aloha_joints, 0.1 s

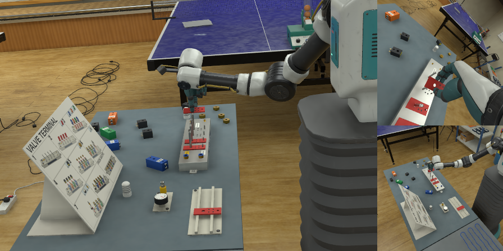R joints 27 31 69 -9 -90 77, 462 -577 144, 1 -1 -100, -1 -100 1, 20, tips 16 30 124, 24 64 125, 6 65 126, -10 43 56, -22 42 51. Torso joints 437. Base. Camera 313 1270 795, 9 -93 -36, -99 -6 -9
[0.464, 0.535, 1.203, -0.161, -1.567, 1.350, 0.21, 0.016, 0.030, 0.124, 0.024, 0.064, 0.125, 0.006, 0.065, 0.126, -0.010, 0.043, 0.056, -0.022, 0.042, 0.051, 0.437, 0.000, 0.000, 0.000]

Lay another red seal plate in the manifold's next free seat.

[0.457, 0.533, 1.186, -0.162, -1.546, 1.357, 0.05, 0.017, 0.042, 0.121, 0.023, 0.060, 0.124, 0.006, 0.059, 0.123, -0.011, 0.042, 0.056, -0.022, 0.042, 0.051, 0.437, 0.000, 0.000, 0.000]
